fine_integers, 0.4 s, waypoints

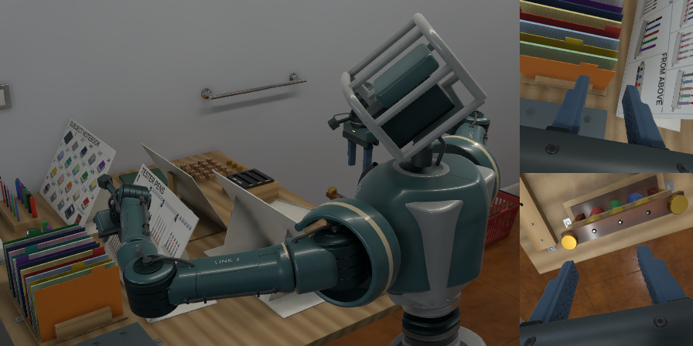R 449 -472 291, 0 1 -100, 93 -37 -1, 60. L 651 243 290, 68 -23 -70, -31 -95 1, 35. Base. Camera -472 1038 994, 60 -70 -38, -76 -65 -1
44886,-47211,29149,-25921,-17633,-5,5964,65093,24334,29039,27489,-4316,11536,3467,0,0,0

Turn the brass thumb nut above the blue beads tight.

done
